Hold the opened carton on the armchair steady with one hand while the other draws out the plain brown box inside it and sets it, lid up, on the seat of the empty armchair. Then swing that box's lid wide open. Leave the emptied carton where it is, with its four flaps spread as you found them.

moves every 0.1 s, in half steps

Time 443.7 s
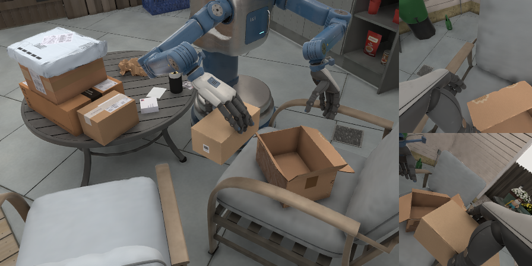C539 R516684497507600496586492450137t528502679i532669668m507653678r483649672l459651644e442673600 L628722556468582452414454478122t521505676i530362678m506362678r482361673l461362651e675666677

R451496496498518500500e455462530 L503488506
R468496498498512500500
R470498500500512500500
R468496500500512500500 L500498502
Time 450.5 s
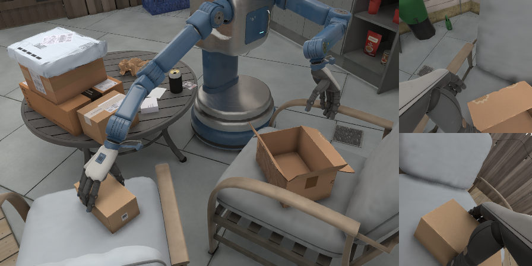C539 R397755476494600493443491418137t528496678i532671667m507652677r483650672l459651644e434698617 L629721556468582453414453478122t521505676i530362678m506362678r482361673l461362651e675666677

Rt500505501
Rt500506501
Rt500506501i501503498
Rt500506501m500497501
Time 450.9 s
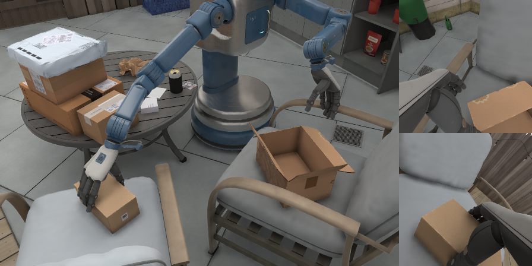C539 R397755476494600493443491418137t529498679i532672666m507652677r483650672l459651644e434699617 L629721557468582453414453478122t521505676i530362678m506362678r482361673l461362651e675666677

Rt500506501
R501498504t500507501i500503498m500496501
hold
Rt500507502
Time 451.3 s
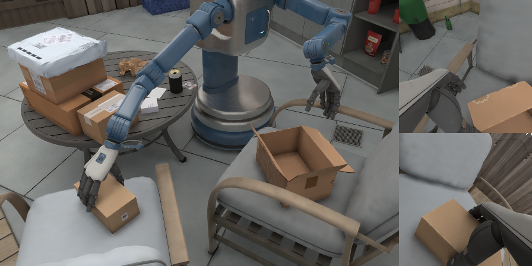C539 R397755477494600493443491418137t529500679i532672666m507652677r483650672l459651644e434699617 L629721557468582453414453478122t521505676i530362678m506362678r482361673l461362651e675666677

R501498504t500507501
Rt500509501
Rm500494500r500500501
Rt500508501
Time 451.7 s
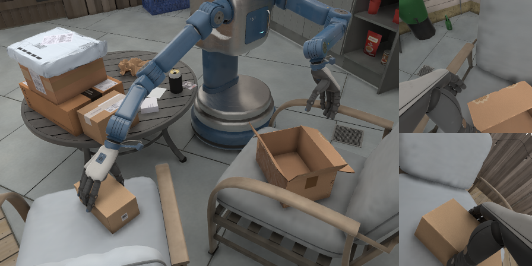C539 R397755477494600493443491418137t529501679i532673665m507653677r483650673l459651644e434699617 L629721556468582453414453478122t521505676i530362678m506362678r482361673l461362651e675666677

Rm500494501
hold
Rt500508501m500493501
Rm500493501
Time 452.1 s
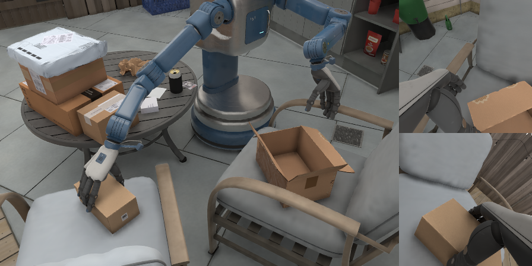C539 R397755477494600493443491418137t529501679i532673665m507653677r483650673l459651644e434699617 L629721556468582453414453478122t521505676i530362678m506362678r482361673l461362651e675666677

Rt499509502
Rm500493502
Rm500492502
Rt499512502i501502499r500499500
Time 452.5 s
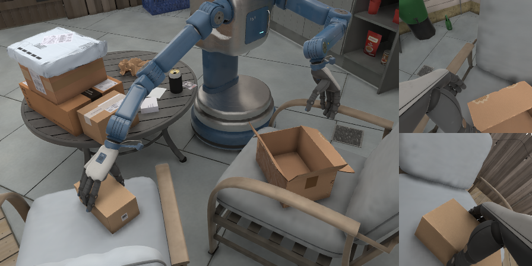C539 R397755477494600493443491418137t529498679i532673665m507653677r483651673l459651644e434699617 L629721557468582453414453478122t521505676i530362678m506362678r482361673l461362651e675666677

hold
Ri501501499
Rt499511501i500499500m501490501
Rt499510501r500498500
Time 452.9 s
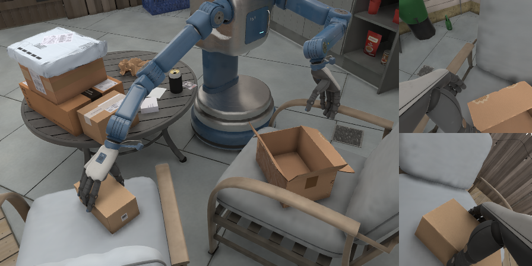C539 R397755477494600493443491418137t529500679i533673665m507653677r483650673l459651644e434699617 L629721556468582453414453478122t521505676i530362678m506362678r482361673l461362651e675666677

Rm501489501
hold
hold
Ri499501499
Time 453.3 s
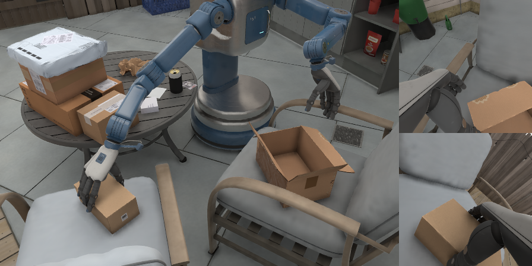C539 R397755476494600493443491418137t529500679i533672666m507652677r483649673l459651644e434699617 L629721556468582453414453478122t521505676i530362678m506362678r482361673l461362651e675666677

hold
Rt499510501
Rm501489501r501500500
hold
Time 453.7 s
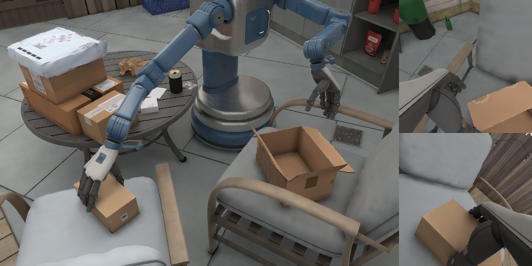C539 R397755476494600493443491418137t529501679i532672666m507652677r483649673l459651644e434699617 L629721556468582453414453478122t521505676i530362678m506362678r482361673l461362651e675666677

Rm501489502
Rt498510502
Rt498511502
Ri499502499
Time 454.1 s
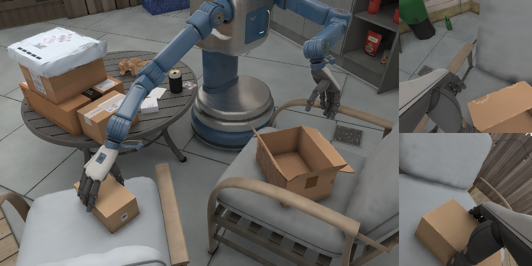C539 R397755476494600493443491418137t529500679i532672666m507652677r484650672l459651644e434699617 L629721556468582453414453478122t521505676i530362678m506362678r482361673l461362651e675666677

hold
hold
R501498504500500500500
R501494504498500502500t498510501i501499500m501487501r499499500
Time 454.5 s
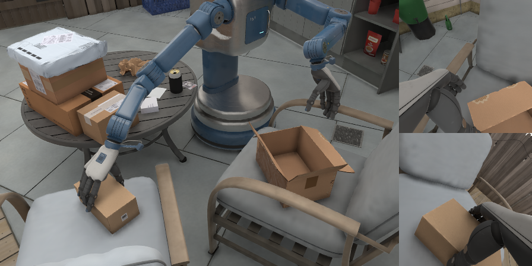C539 R397755477493600493443490418137t529501679i532674665m507653677r484650672l459651644e434699617 L629721556468582453414453478122t521505676i530362678m506362678r482361673l461362651e675666677

R502490502493500505500
R504482501489500509500
R506474503484500516500i500499501m501487501
R508468501480500521500i500501500e486522532
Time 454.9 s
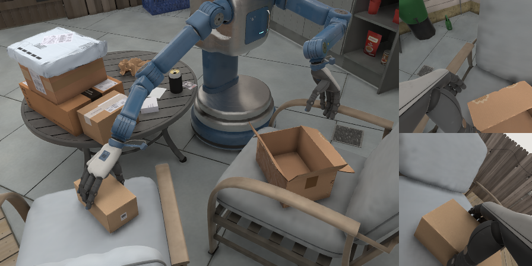C539 R398753476485598485444479420137t529500679i532672665m507652677r483650672l459651644e432702622 L629721556468582453414453478122t521505676i530362678m506362678r482361673l461362651e675666677

R510464501478500521500i500499501e488522530
R510464499480500519500i500501500e493518523
R508468499482498516500t498511502
R504470498486498514500
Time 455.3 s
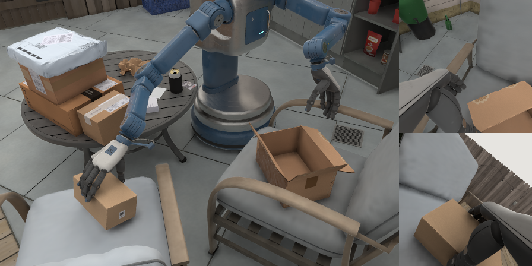C539 R399747475473592472448462423137t528499679i532672666m507652677r483650672l459651644e429707628 L629721556468582453414453478122t521505676i530362678m506362678r482361673l461362651e675666678

R500468498t499512502
R498468498496500502500t499514501
R496464497
R496464499t499512501r501500501
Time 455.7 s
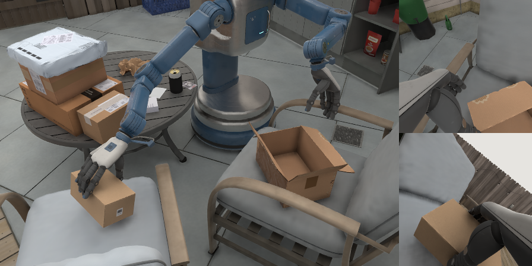C539 R398742474471591470449459424137t529500679i532672666m507651677r483650672l459651644e429706628 L629721556468582453414453478122t521505676i530362678m506362678r482361673l461362651e675666677

R496460499
R496456499t499512502
R496450497498500502500m500488501
R496444497497500504500t499513502
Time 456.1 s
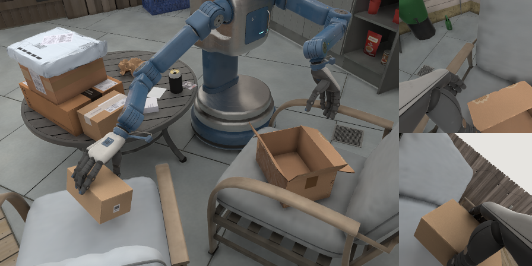C539 R397734472471591469450458424137t529500679i532672666m507651677r484650673l459651644e428704627 L629721556468582453414453478122t521505676i530362678m506362678r482361673l461362651e675666677

R494440497493500507500t499514502e495482493
R491434495491500509500e495480493
R489430489489500509500t499514502e497480490
R484426484487500512500t499514502
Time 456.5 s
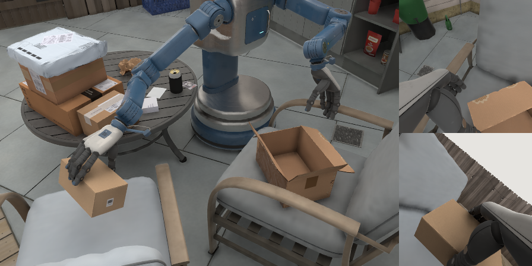C539 R394722470465586464452450427137t529500679i532672666m507652677r484650673l459651644e427700627 L629721556468582453414453478122t521505676i530362678m506362678r482361673l461362651e675666678

R477426481488500514500t499515502r499500499
R473428475486500514500
R468432472486500514500
R465440466484500514500
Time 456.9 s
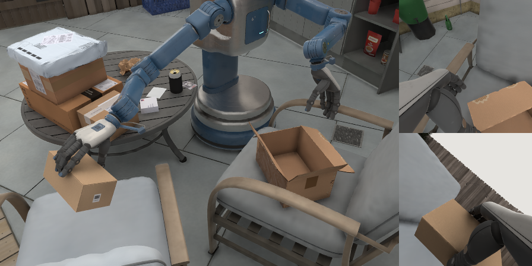C539 R387709463458579456458440432137t529500679i532672666m506652677r483650672l459651644e427696623 L629721556468582453414453478122t521505676i530362678m506362678r482361673l461362651e675666677

R461448461484500516500m501486501e512464466
R459458459484500516500e516464464
R461470465484500514500e520472463
R466482470485500512500e522476465
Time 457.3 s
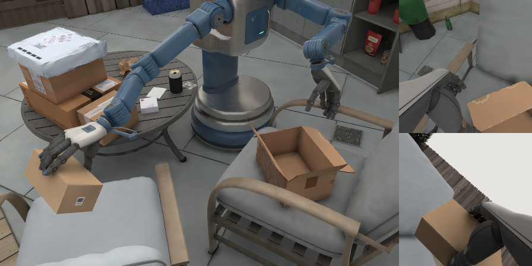C539 R379702454450570449464430439137t529500679i532672666m506652677r483650672l459651644e429689617 L629721556468582453414454478122t521505676i530362678m506362678r482361673l461362651e675666677

R470486473487500510500t498514501e528482464
R475488479489500509500e532494464
R480494482491500507500e538504465
R482498484491500507500e542508464
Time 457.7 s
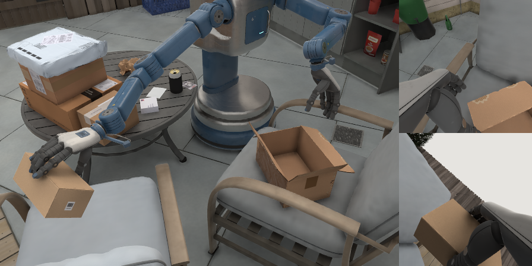C539 R372701448447564445468425443137t529500679i532672666m507651677r483650672l459651644e434686611 L629721556468582453414454478122t521505676i530362678m506362678r482361673l461362651e675666677

R482498486491500507500m501487501
R484498488491500507500t499515502
R486500488491500507500t499516502
R491500491493500507500
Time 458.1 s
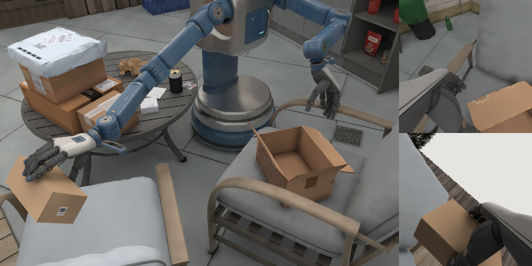C539 R368702444444559442471420447137t529500679i532672666m507650677r483650672l459651644e442686604 L629721556468582453414454478122t521505676i530362678m506362678r482361673l461362651e675666678

R500498498t499517502m501488501
Rt499518502
hold
hold
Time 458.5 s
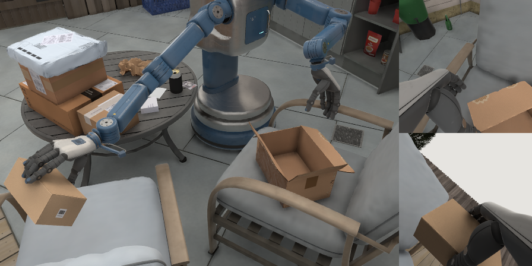C539 R368703443443558441472420447137t529500679i532672666m507651677r483650672l459651644e446685601 L629721556468582453414453478122t521505676i530362678m506362678r482361673l461362651e675666678

Rt499518502
Rt499519503m500488502
R503490508
Rt498519502
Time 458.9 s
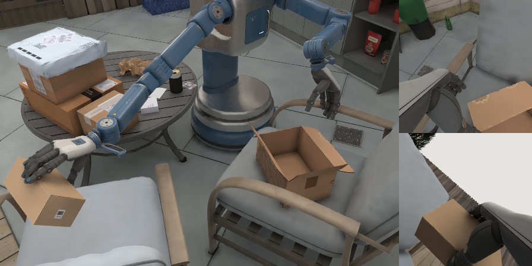C539 R368703443443558441472420448137t529501680i532672666m507653678r483651672l459651644e446685601 L629721556468582453414453478122t521505676i530362678m506362678r482361673l461362651e675666678

Rr501499501
Rm501485501
Rt498516501r501498501
Rm501484501
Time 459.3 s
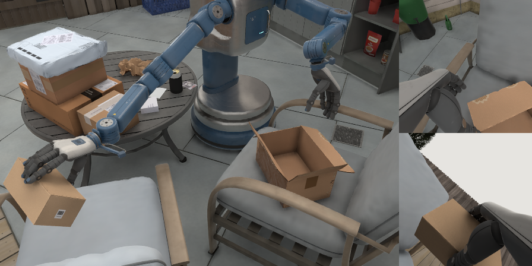C539 R368703443443558441472420448137t529502679i532672666m507653678r483651673l459651644e446685601 L629721556468582453414453478122t521505676i530362678m506362678r482361673l461362651e675666678

Rt497516502
Rt497517502r500498500
hold
Rm501485501
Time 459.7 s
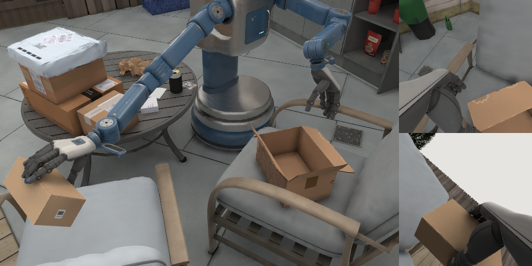C539 R368703443443558441472420448137t529501679i532672666m507652678r483650672l459651644e446685601 L629721556468582453414453478122t521505676i530362678m506362678r482361673l461362651e675666678

R503490510m501484501
Rt497517502
hold
Rr501499501
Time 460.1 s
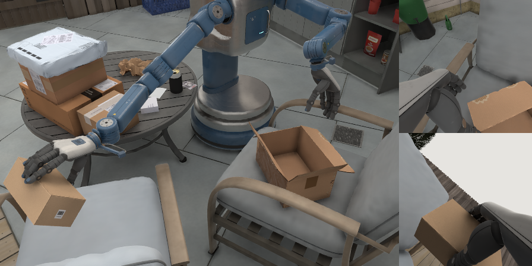C539 R368703443443558441472420448137t529500679i532672666m507652678r483650672l459651644e446685601 L629721556468582453414453478122t521505676i530362678m506362678r482361673l461362651e675666678

Rt498517501m500484500
Rt498516501
hold
Rm501485501r499500500
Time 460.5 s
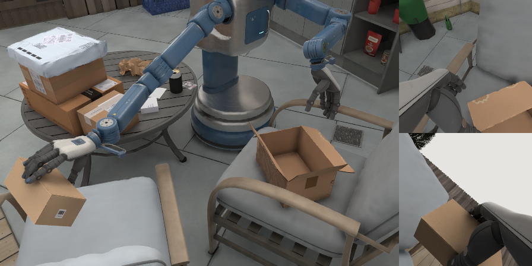C539 R368703443443558441472420448137t528500679i532672666m506650677r484649673l459651644e446685601 L629721556468582453414453478122t521505676i530362678m506362678r482361673l461362651e675666678

Rt498518502
Rm501486501
Rt498519502
Rt499520502m501487501
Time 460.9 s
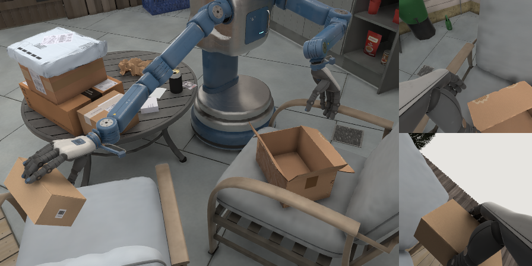C539 R368703443443558441472419448137t528500679i532672666m507650677r483649673l459651644e446685601 L629721556468582453414453478122t521505676i530362678m506362678r482361673l461362651e675666678

hold
Rm501487502
Rt499520503
Rt499520503
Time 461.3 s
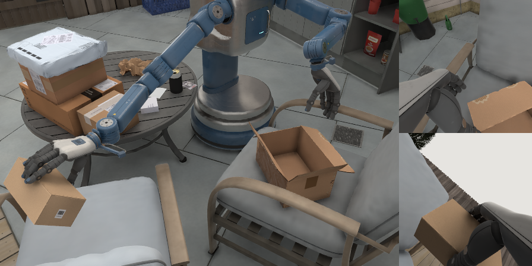C539 R368703443443558441472420448137t529501679i532672666m507652677r483650673l459651644e446685601 L629721556468582453414453478122t521505676i530362678m506362678r482361673l461362651e675666678

Rt499520502
Rt499521502r500499500
hold
R506492513502500498500m501484501
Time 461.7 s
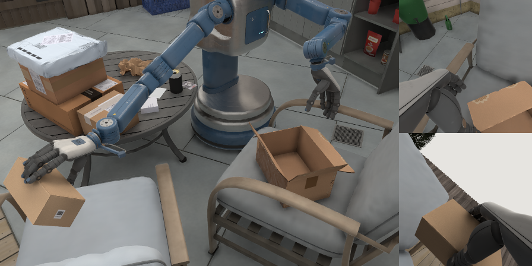C539 R368703443443558442472420447137t530502680i532672666m507653677r483651673l459651644e446685601 L629721556468582453414453478122t521505676i530362678m506362678r482361673l461362651e675666678

R508498515503500496500m501483501r501499500
R511504521507500493500
R513514525513500488500r501498500
R518522530518500482500t499519501m501482501
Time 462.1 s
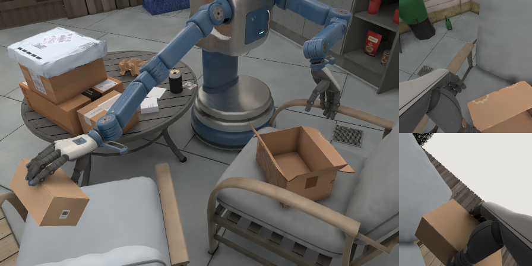C539 R369706445446564445468424443137t530502680i532672666m507653677r484651672l459651644e442686605 L629721556468582453414453478122t521505676i530362678m506362678r482361673l461362651e675666678

R522528533522500479500t498518501e480500517
R527532537523500477500
R529536539523500477500m501482501
R531538540523498477500t498518502
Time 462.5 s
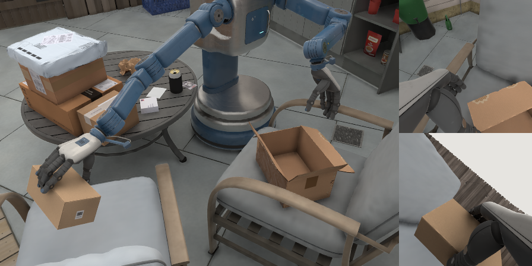C539 R376717453460582459455443431137t530502679i532672666m507652677r484650672l459651644e436686609 L629721556468582453414453478122t521505676i530362678m506362678r482361673l461362651e675666678

R531538540522498479500r500499500
R531536540520500479500
R531536540520500479500
R532536542520500481500
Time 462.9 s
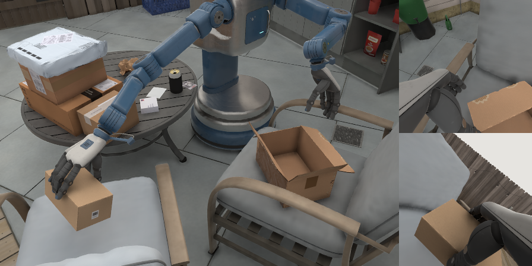C539 R383727461472592471449460424137t530501679i532672666m507652677r484650672l459651644e432687613 L629721556468582453414453478122t521505676i530362678m506362678r482361673l461362651e675666678

R534536542520500481500r500499501
R532536542518500482500
R534536542518500482500m501481502
R531536540518500484500
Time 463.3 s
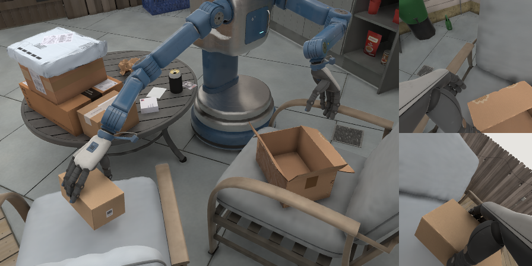C539 R391737469484597483445477420137t530502679i532672666m507652677r483650673l459651644e431690616 L629721556468582453414453478122t521505676i530362678m506362678r482361673l461362651e675666678

R531536538516500484500
R527536535512500486500
R522538529511502489500
R515534520509502493500
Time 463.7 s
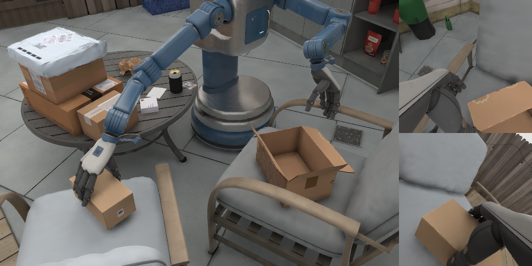C539 R396747476493599492443489418137t530502679i532672666m507652677r483650673l459651644e431693618 L629721556468582453414453478122t521505676i530362678m506362678r482361673l461362651e675666678

R510530513505500495500m501480502
R505526509t498517502
R503524506m501479501
R501516504
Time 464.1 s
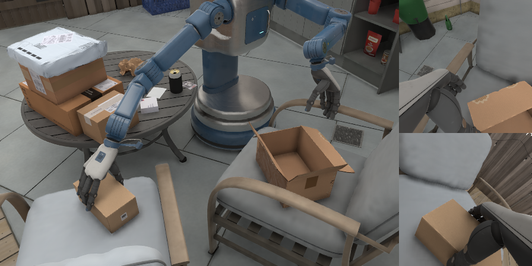C539 R397754477494600494443491418137t530502680i532672666m507653677r483650673l459651644e432696617 L629721556468582453414453478122t521505676i530362678m506362678r482361673l461362651e675666678

R501508504t498517501r500498500
R501502504t498516501
R501502504m501478501
R501502506
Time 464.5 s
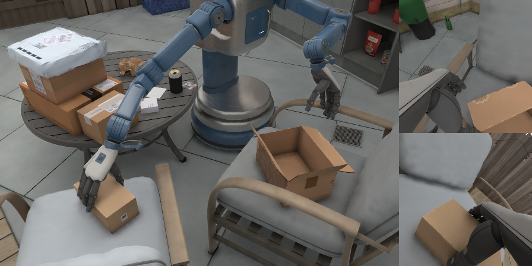C539 R397755476494600493443491418137t530502679i532672666m507652677r483650672l459651644e433697617 L629721557468582453414453478122t521505676i530362678m506362678r482361673l461362651e675666678

hold
Rt498516502m501479502
hold
hold
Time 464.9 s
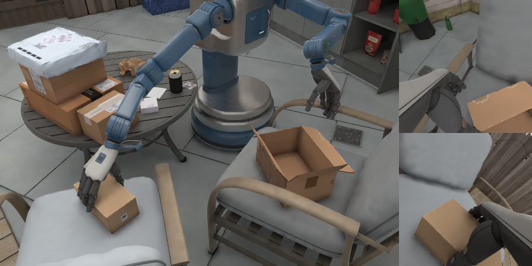C539 R397755476494600493443491418137t530502679i532672666m507652677r483650672l459651644e433697617 L629721557468582453414453478122t521505676i530362678m506362678r482361673l461362651e675666677

Rm501478502
Rt499505501i500501500m500499500r500499500
Rt498491498m500499500r500499500
Rt498494499m500499500r500500501
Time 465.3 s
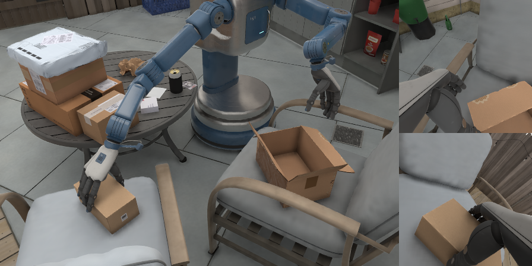C539 R397755477494600493443491418137t529500679i532672666m506654677r483650672l459651644e433697617 L629721557468582453414453478122t521505676i530362678m506362678r482361673l461362651e675666677

R501502504t498497500r500500501
Rt499498500r500499500
Rt500499500i500500501
Rt502500500m500499501
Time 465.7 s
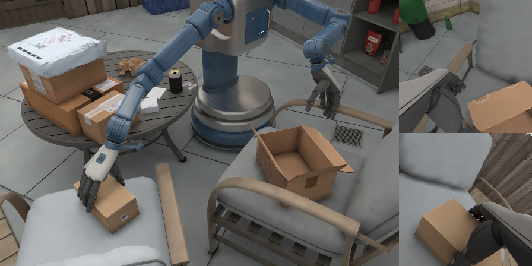C539 R397755476494600493443491418137t528493678i532673665m507654676r483650672l459651644e433697617 L629721557468582453414453478122t521505676i530362678m506362678r482361673l461362651e675666677

Rt503503501
Rt504505501m500499500
Rt504506501
Rt505509501
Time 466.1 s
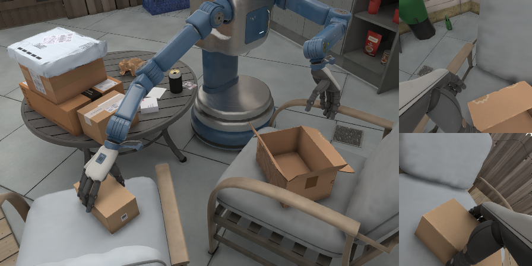C539 R397755476494600493443491418137t531497679i532673665m507654676r483650672l459651644e433697617 L629721556468582453414453478122t521505676i530362678m506362678r482361673l461362651e675666677

hold
hold
Rt497494499m500499500
Rt495486497m500499500
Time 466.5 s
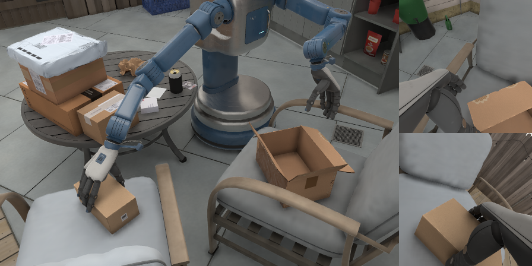C539 R397755476494600493444491418137t531497679i532673665m507654676r483650672l459651644e433697617 L629721556468582453414453478122t521505676i530362678m506362678r482361673l461362651e675666677

Rt493485497m500500501
Rt497492498m500501500
Rt501502501m500499500
Rt503507502m500499500
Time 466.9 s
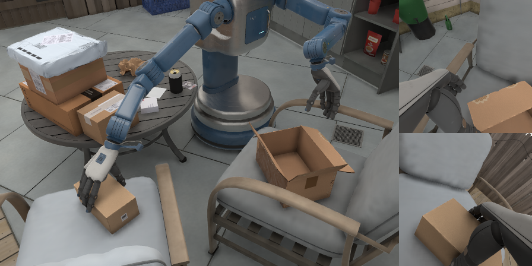C539 R397755476494600493443491418137t528488677i532673665m506654676r483650672l459651644e433697617 L629721556468582453414453478122t521505676i530362678m506362678r482361673l461362651e675666677

hold
hold
hold
R503494506498500502500
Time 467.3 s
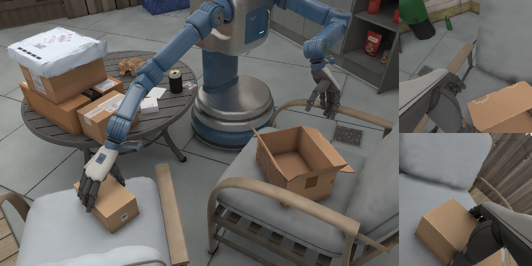C539 R397755476494600493443491418137t529492678i532673665m506654677r483650672l459651644e433697617 L629721556468582453414453478122t521505676i530362678m506362678r482361673l461362651e675666677

R505490505495500505500e493504509
R507482505489500511500e486510520
R509474505484500516500i500501500e483518528
R511472505480500521500
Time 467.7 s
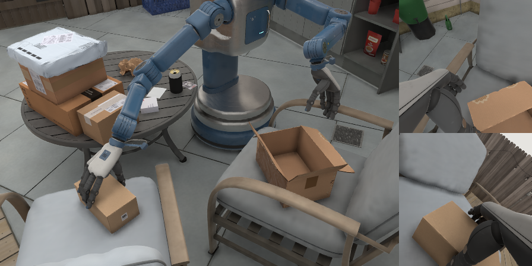C539 R398752476485598484444478420137t529493678i532672666m506654677r483650672l459651644e430699622 L629721557468582453414453478122t521505676i530362678m506362678r482361673l461362651e675666677

R510472503478500521500
R512472502478500521500
R510476503480500519500t499496499
R508482503486500514500t499493498
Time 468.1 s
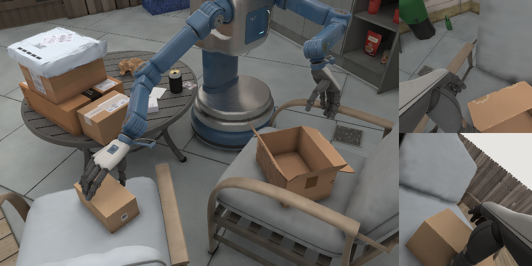C539 R399747476471591470449459424137t529491677i532673665m506654677r483650672l459651644e428706630 L629721556468582453414453478122t521505676i530362678m506362678r482361673l461362651e675666677

R504486501491500509500t498492497
Rt498493498
R500496502498500502500
hold
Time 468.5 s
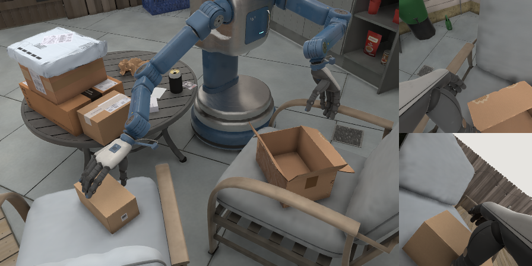C539 R400746476468589468450455426137t527482675i532673665m506654677r483650672l459651644e428708631 L629721556468582453414453478122t521505676i530362678m506362678r482361673l461362651e675666677

R500496502t500499500
hold
R498494500
R494492501
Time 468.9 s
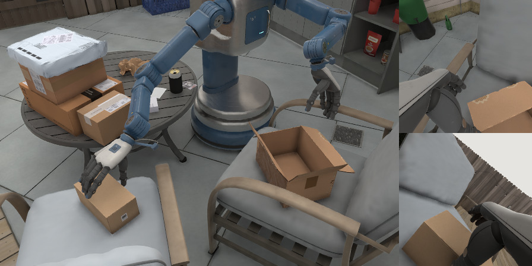C539 R399746475468589468450455426137t527482675i532673665m506654677r483650672l459651644e428708631 L629721556468582453414453478122t521505676i530362678m506362678r482361673l461362651e675666677

R490486499
R488482498
R489476495
R494474497e497480488
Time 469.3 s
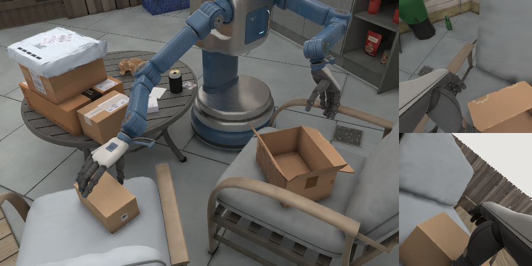C539 R397743474468589468450455426137t527482675i532673665m506654677r483650672l459651644e427706630 L629721556468582453414453478122t521505676i530362678m506362678r482361673l461362651e675666677

R496470497e497480490
R496468499
R496464499
R496460499t500505502
